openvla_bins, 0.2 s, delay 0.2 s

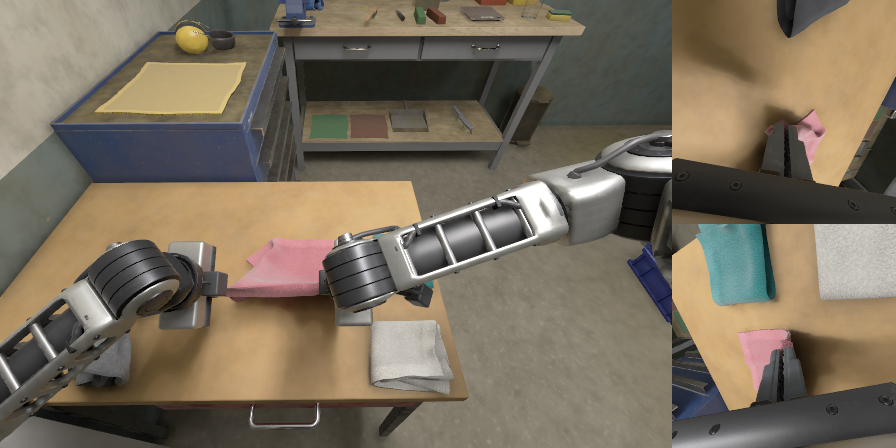R 21 104 502, -1 25 97, 2 97 -25, 3. L -199 107 499, -1 25 97, -2 -97 25, 3. Base. Head 0 49. Camera 1347, 0 -66 -75

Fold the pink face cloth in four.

128 128 128 128 128 128 3 128 129 128 128 128 128 0 128 128 128 128 128
